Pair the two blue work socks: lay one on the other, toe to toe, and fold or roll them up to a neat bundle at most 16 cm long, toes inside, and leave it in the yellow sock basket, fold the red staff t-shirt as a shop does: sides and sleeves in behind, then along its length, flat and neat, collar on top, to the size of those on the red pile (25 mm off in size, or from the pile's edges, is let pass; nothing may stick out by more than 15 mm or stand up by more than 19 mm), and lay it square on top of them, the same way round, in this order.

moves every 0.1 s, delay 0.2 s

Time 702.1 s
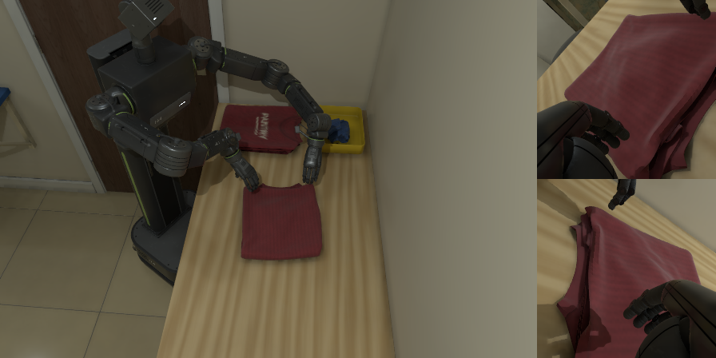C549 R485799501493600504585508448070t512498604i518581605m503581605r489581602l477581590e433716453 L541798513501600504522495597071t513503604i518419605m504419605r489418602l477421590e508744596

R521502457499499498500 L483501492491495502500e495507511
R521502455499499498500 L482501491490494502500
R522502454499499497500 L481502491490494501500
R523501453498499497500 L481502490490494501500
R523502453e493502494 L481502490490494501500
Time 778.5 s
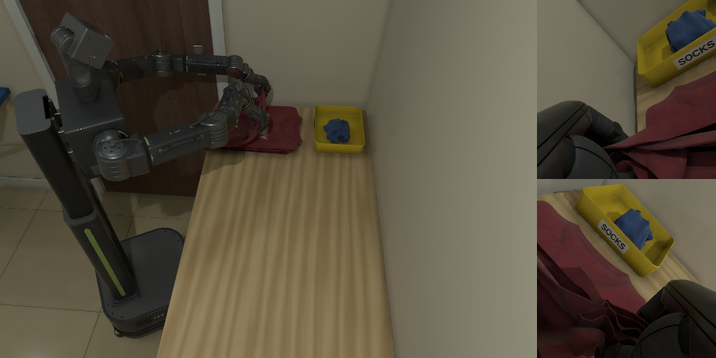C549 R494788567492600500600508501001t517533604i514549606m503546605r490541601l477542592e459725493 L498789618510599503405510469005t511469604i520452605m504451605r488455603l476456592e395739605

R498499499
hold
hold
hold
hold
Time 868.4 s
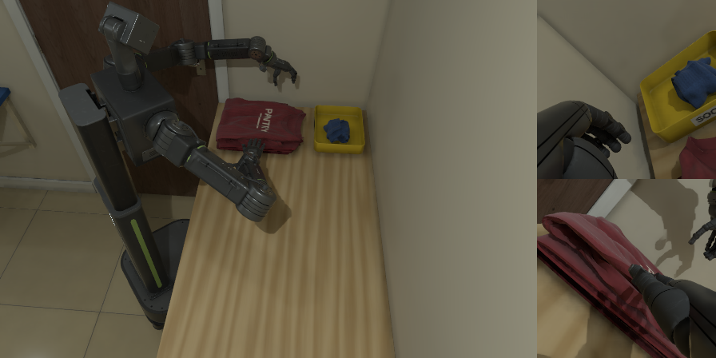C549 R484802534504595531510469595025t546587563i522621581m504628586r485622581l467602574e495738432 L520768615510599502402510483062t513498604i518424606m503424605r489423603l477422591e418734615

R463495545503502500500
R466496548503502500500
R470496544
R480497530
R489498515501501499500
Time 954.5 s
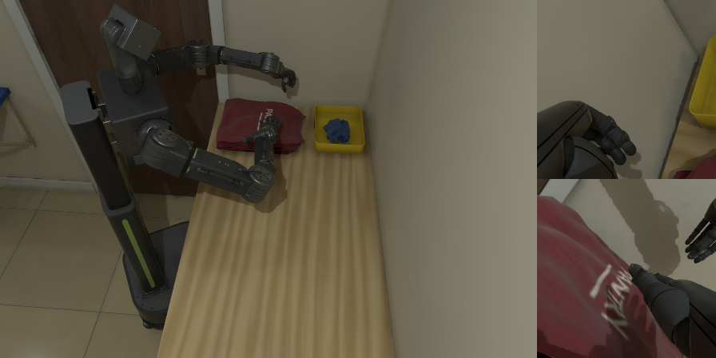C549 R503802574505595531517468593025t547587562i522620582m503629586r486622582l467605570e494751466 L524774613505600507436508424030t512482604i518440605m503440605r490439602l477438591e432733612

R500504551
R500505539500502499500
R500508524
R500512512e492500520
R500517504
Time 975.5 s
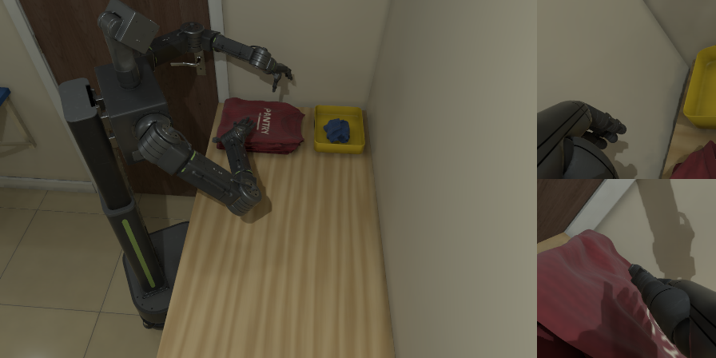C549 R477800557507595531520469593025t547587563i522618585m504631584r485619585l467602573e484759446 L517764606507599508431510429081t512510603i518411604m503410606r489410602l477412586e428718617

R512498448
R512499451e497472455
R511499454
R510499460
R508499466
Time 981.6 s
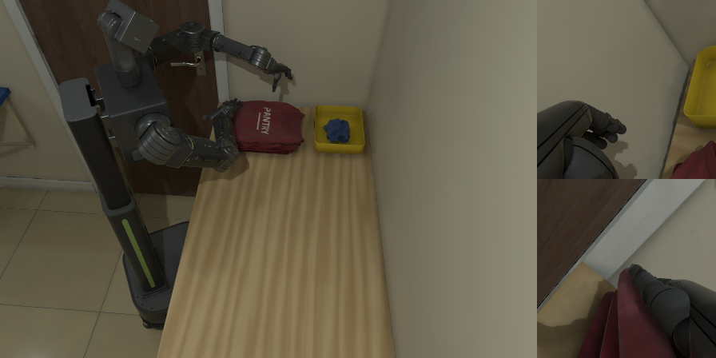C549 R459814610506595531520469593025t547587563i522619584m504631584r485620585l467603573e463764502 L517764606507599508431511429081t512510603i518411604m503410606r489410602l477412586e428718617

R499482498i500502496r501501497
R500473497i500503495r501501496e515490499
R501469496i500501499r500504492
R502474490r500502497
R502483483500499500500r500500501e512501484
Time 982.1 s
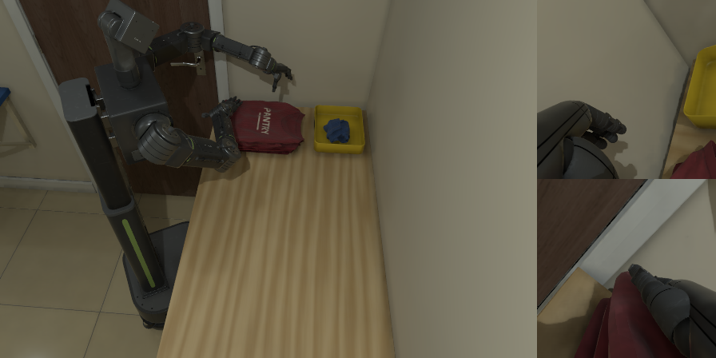C549 R459807609507595530520469593026t547587563i522620582m504631584r486620582l467603572e467762501 L517764606507599508431510429081t512510603i518411604m503410606r489410602l477412586e428718617

R504489471i500501499r500499503
R505493459r500499501
R506494447501499500500
R506495439
R506496434501498500500
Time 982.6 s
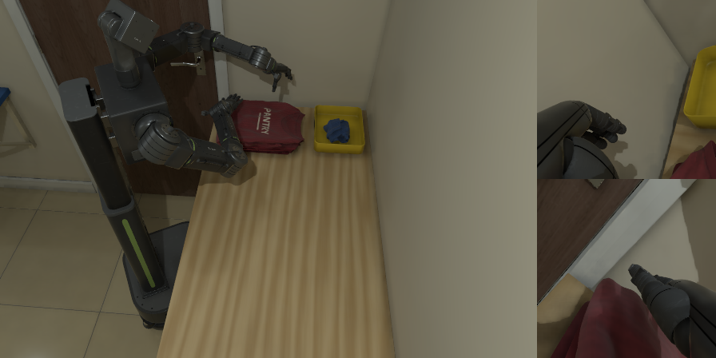C549 R461802597506595531519468593026t547587563i522621581m504631584r485621582l467603572e473765488 L517764606507599508431510429081t512510603i518411604m503410606r489410602l477412586e428718617

R506497432e517499436
R506498434500498500500
R505499437
R504500441500498500500
R504500443500498500500
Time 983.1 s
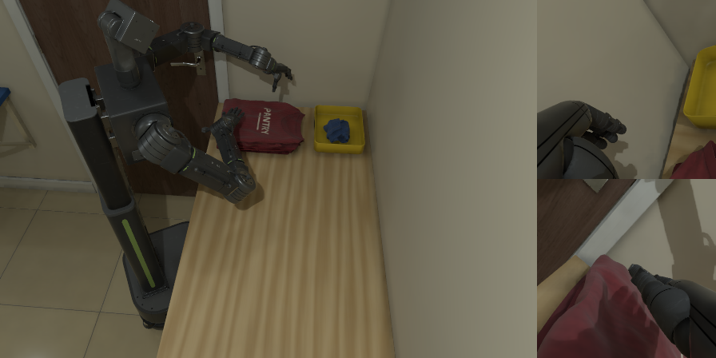C549 R464800572506594532517467593026t547587563i522621581m504631584r485621582l467603572e479765461 L517764606507599508431510429081t512510603i518411604m503410606r489410602l477412586e428718617

R504501444500497500500
R504501447
R502501463500498500500
R501500480
hold
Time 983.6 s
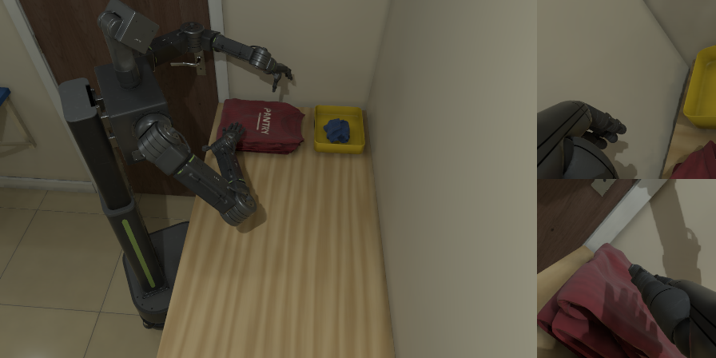C549 R466800549506594533514466593026t547587563i522621581m504631584r485621582l467603572e479761439 L517764606507599508431510429081t512510603i518411604m503410606r489410602l477412586e428718617

hold
R499500500
hold
R499500490500499500500
R501500473e500486475
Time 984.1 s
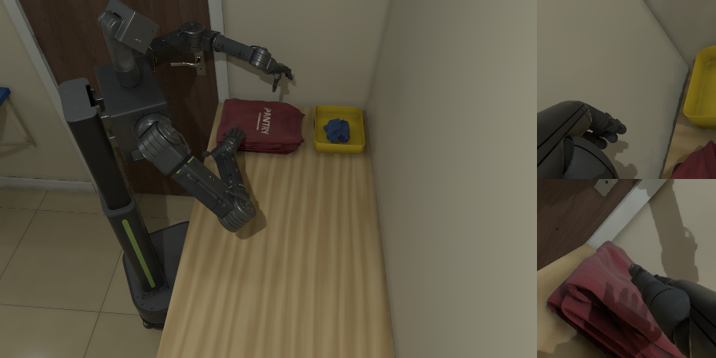C549 R467801546505594533514467593026t547587563i522621581m504631584r485621582l467603572e479760437 L518764606507599508431510429081t512510603i518411604m503410606r489410602l477412586e428718617

R502500459500498500500
R503500453501498500500
R503500456501497500500
R502500461
R501501471500498500500
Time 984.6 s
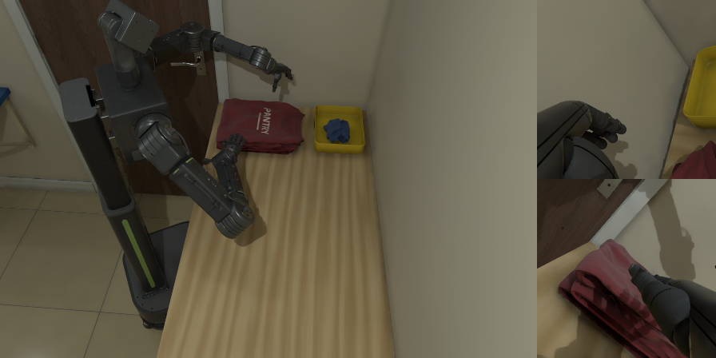C549 R468801531505594534511466593026t547587563i522621581m504631584r485621582l467603572e477752422 L518764606507599508431511429081t512510603i518411604m503410606r489410602l477412586e428718617

hold
R500500493
hold
hold
hold
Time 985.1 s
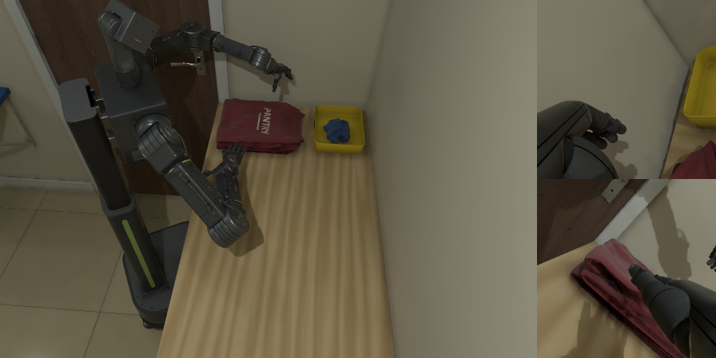C549 R468801524504594534510466593026t547587563i522621581m504631584r485621582l467603572e476747416 L518764606507599508431511429081t512510603i518411604m503410606r489410602l477412586e428718617

R505510504
R513521508
R520532513
R524536515
R521533516
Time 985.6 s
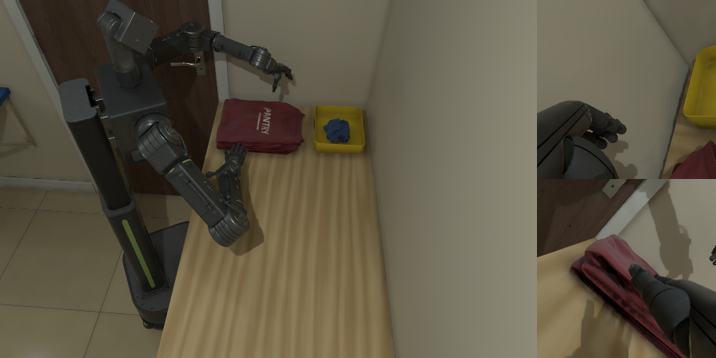C549 R473808527504594534510466593026t547587563i522621581m504631584r485621582l467603572e476750419 L518764606507599508431511429081t512510603i518411604m503410606r489410602l477412586e428718617

R517526517
R510515517
R505507517
R502502516
R501500515
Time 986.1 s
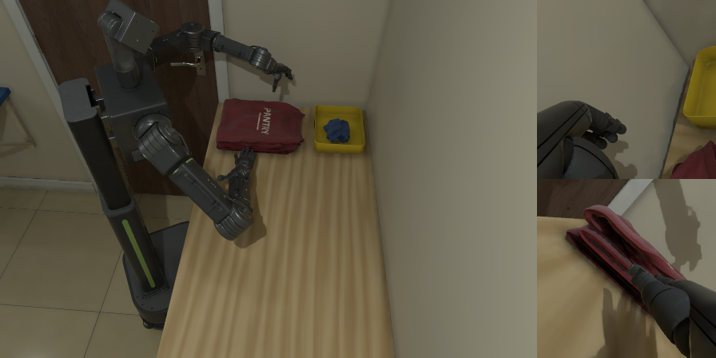C549 R479817533503594534510466593026t547587563i522621581m504631584r485621582l467603572e479755428 L518764606507599508431511429081t512510603i518411604m503410606r489410602l477412586e428718617

R501500513
hold
R499499499
R498499489
R497499483
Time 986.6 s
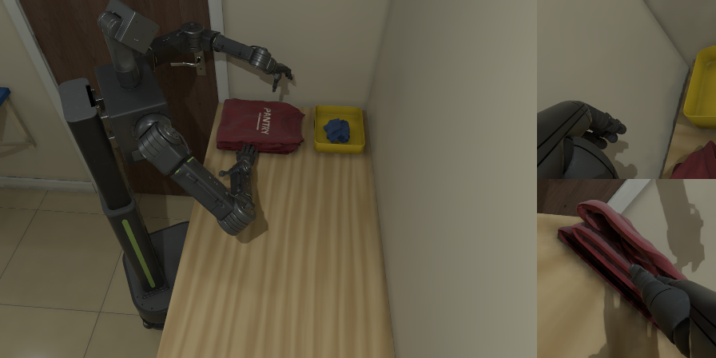C549 R479817537504594534510466593026t547587563i522621581m504631584r485621582l467603572e480757432 L518764606507599508431510429081t512510603i518411604m503410606r489410602l477412586e428718617

R499499481
R508499486
R519499491
R533500495
R543500495
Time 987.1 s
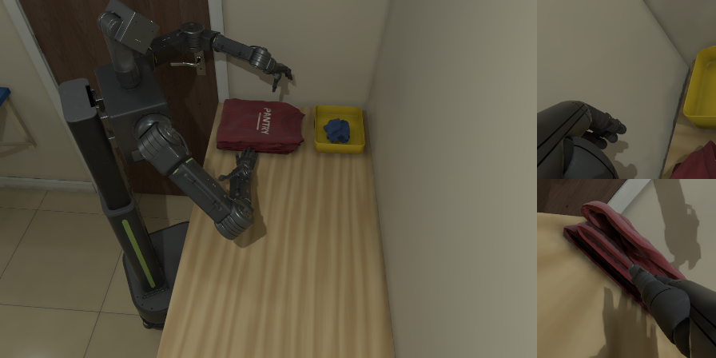C549 R482817532504594534509465593026t547587563i522621581m504631584r485621582l467603572e479754427 L517764606507599508431511429081t512510603i518411604m503410606r489410602l477412586e428718617

R543499496
R536498497
R522498502
R510499507
R503500513
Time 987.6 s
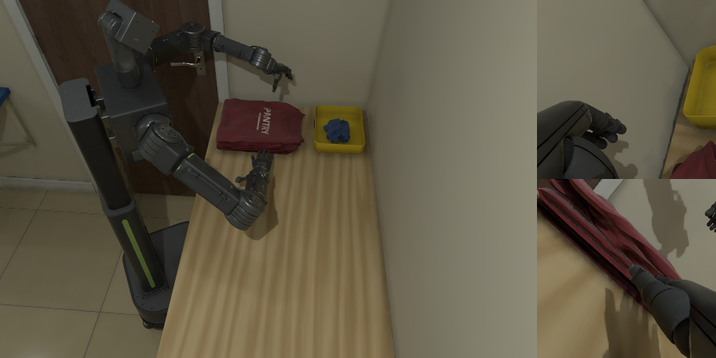C549 R497817531504594534510465593026t547587563i522621581m504631584r485621582l467603572e487745431 L518764606507599508431511429081t512510603i518411604m503410606r489410602l477412586e428718617

R501500517
R501500517
R500499513
R499499503
R498499493
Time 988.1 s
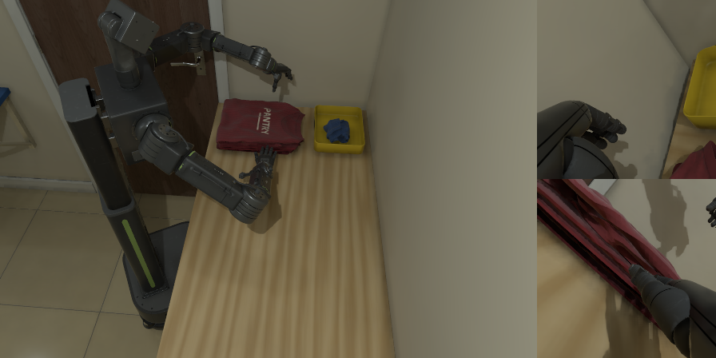C549 R499817537504594534510466593026t547587563i522621581m504631584r485621582l467603572e489746436 L518764606507599508431510429081t512510603i518411604m503410606r489410602l477412586e428718617

R497499483
R497497476
R494488471
R491476468
R489466467
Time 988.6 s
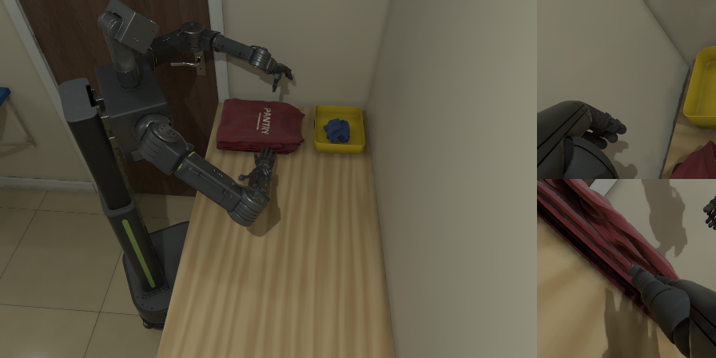C549 R498816530504594534510466593026t547587563i522621581m504631584r485621582l467603572e487744430 L518764606507599508431511429081t512510603i518411604m503410606r489410602l477412586e428718617

R488462470
R490472479500500501500
R494485490
R497494497
hold
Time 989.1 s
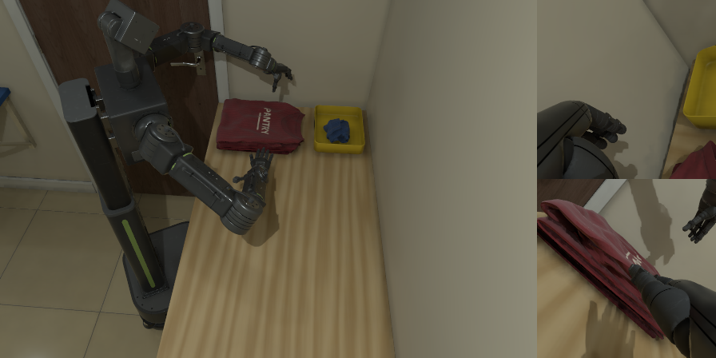C549 R494804519504594534510466593026t547587563i522621581m504631584r485621582l467603572e485734418 L517764606507599508431511429081t512510603i518411604m503410606r489410602l477412586e428718617

hold
hold
R498486495498503500500
R497471490497506500500
R496456484496509501500e494470481
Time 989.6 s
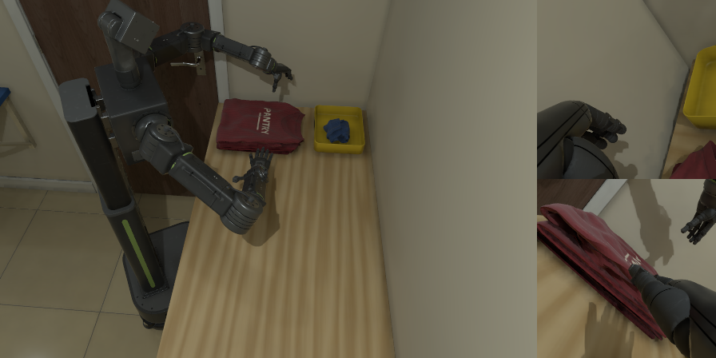C549 R494803519504594534511466593026t547587563i522621581m504631584r485621582l467603572e485733418 L518764606507599508431511429081t512510603i518411604m503410606r489410602l477412586e428718617

R496449482495510501500e491467478
R496450482495510501500e490467479
R495456484495509501500
R496471489
R497485495498503501500
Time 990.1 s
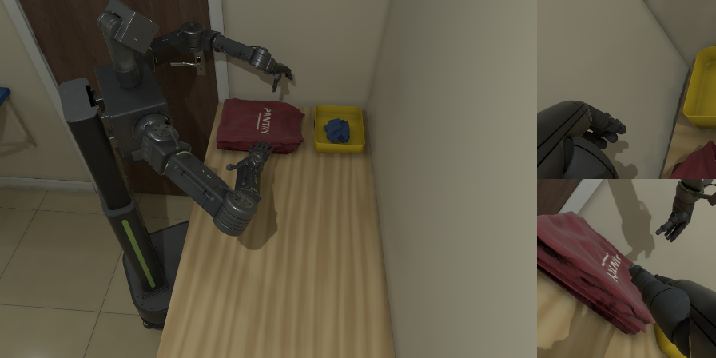C549 R493782511507596526525473593026t547587563i522621581m504631584r485621582l467603572e481721409 L517764606507599508431511429081t512510603i518411604m503410606r489410602l477412586e428718617

hold
hold
hold
hold
Rt503499500i500499501l500501498
Rt516484510i499492509m500494506r500499502
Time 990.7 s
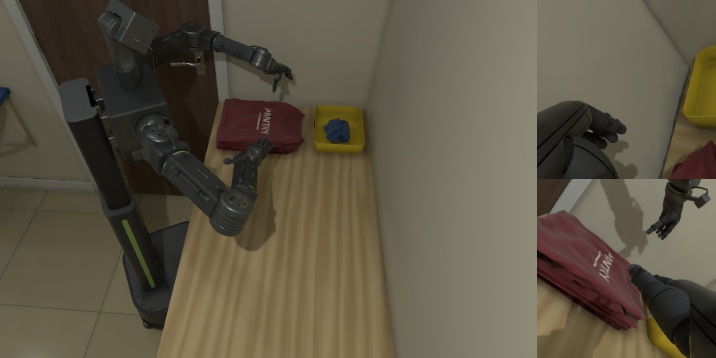C549 R493780510507597525527474593026t547587563i522621581m504631584r485621582l467603572e480719407 L518764606507599508431511429081t512510603i518411604m503410606r489410602l477412586e428718617

Rt518460525i497481517m500482515r501492509l501499502
Rt500436537i496473519m500469518r503481516l504494507
Rt464423534m500468514r504475516l507491509
Rt451438518i498487507m500479507r503478512l507490509
Rt464462504m500489502r501486506
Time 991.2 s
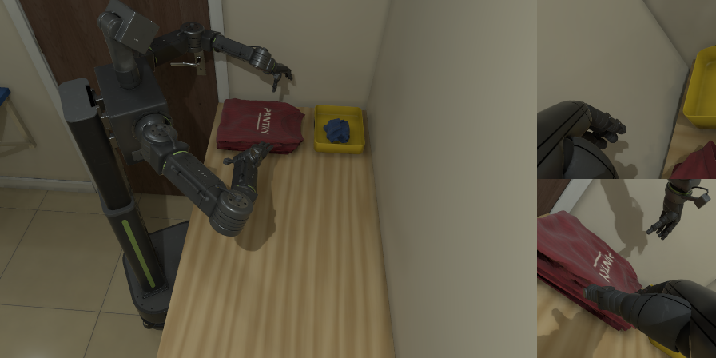C549 R493780510507597525527474593057t554528600i518593603m504601603r488604597l471597578e480719407 L518764606507599508431511429081t512510603i518411604m503410606r489410602l477412586e428718617

Rt484482497l503495504
Rt492493498l502496503
hold
R499498500t496500500
R499494500e500495500 L499494500e501496499
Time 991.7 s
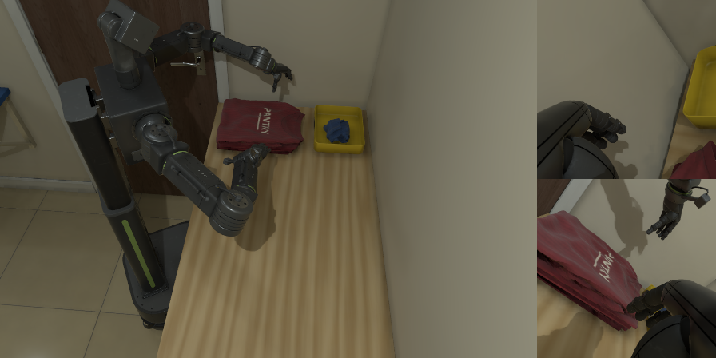C549 R493780510507597525527474593081t514489603i518589604m504590605r489590602l476588585e480719407 L518764606507599508431511429081t512510603i518411604m503410606r489410602l477412586e428718617

R499487500e500488501 L499487500e501489500
R499479500e501480501 L498478500e501480499
R499472500e501474500 L498472500e501474499
R498467500e500470500 L498466500e501470500
R498467500e500470500 L499467500e501470499
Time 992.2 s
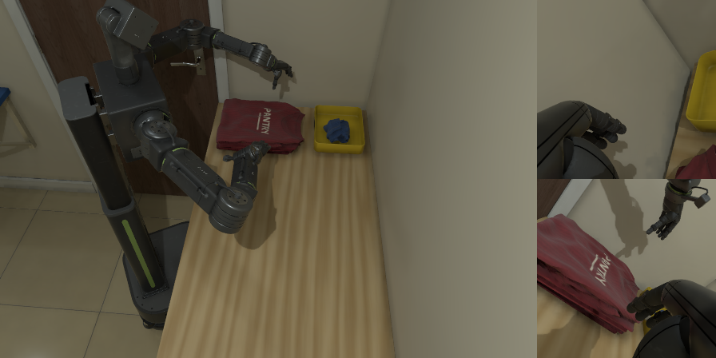C549 R493772510507597525527474593081t513490603i518589604m504590605r489590603l477588586e479713407 L518757606507599508431511429081t512510603i518411604m503410606r489410602l477412586e428713617

R499468500e501470500 L499468500e501471499
R499471500e501472501 L499471500e501473499
R499472500e501472501 L499472500e501473499
R499472500e501472501 L499472500e501472499
R499471500e501471501 L499471500e501471499
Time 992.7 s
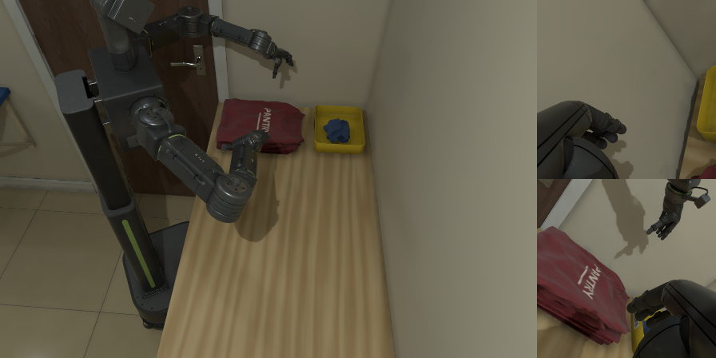C549 R493760510507597525527474593081t513490603i518589604m504590605r489590603l477588586e479700407 L518745606507599508431510429081t512510603i518411604m503410606r489410602l477412586e428700617

R499472500e501472501 L498472500e501472499
R498477500e502474502 L498477500e501474499
R498486500e502483503 L498485500
hold
hold
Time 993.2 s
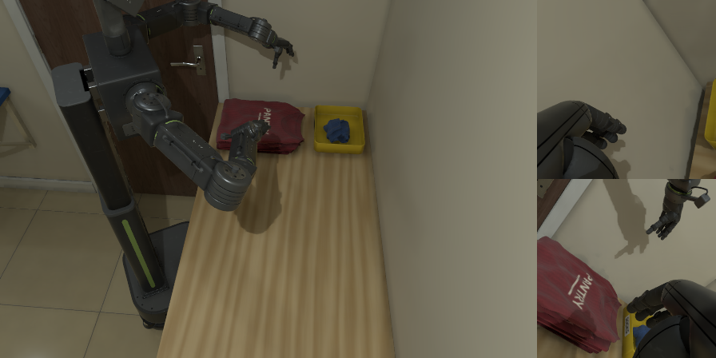C549 R493750510507597525527474593081t513490603i518589604m504590605r489590603l477588586e479689407 L518734606507599508431511429081t512510603i518411604m503410606r489410602l477412586e428689617

L499499500
hold
hold
hold
hold
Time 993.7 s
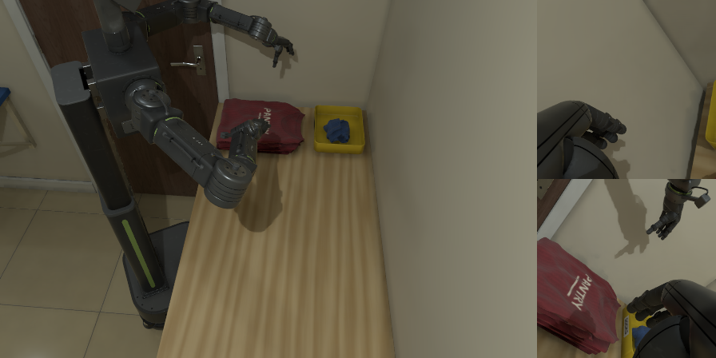C549 R493750510507597525527474593081t513490603i518589604m504590605r489590603l477588586e479689407 L518734606507599508431511429081t512510603i518411604m503410606r489410602l477412586e428688617

hold
hold
hold
hold
hold
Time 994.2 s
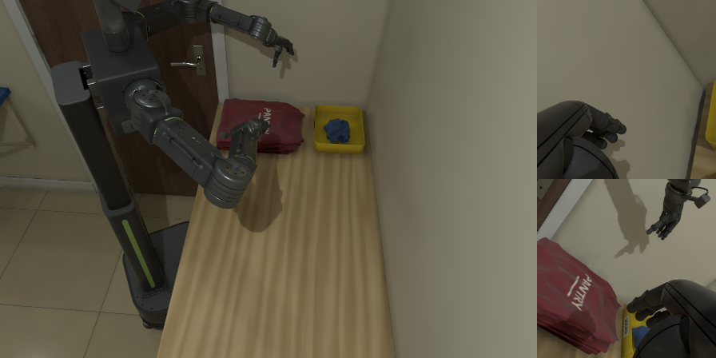C549 R493750510507597525527474593081t513490603i518589604m504590605r489590603l477588586e479689407 L518734606507599508431511429081t512510603i518411604m503410606r489410602l477412586e428688617

done
